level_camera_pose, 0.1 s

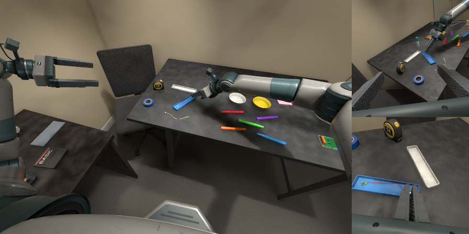R 111 520 625, -48 71 52, 74 0 68, 5. L -349 295 493, 80 37 47, 48 9 -87, 128. Camera 559, 0 76 65, 100 0 0
R528630406452571552574500568005 L413574373580537547548509413128

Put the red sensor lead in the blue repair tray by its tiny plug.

R527632408452571552574500568005
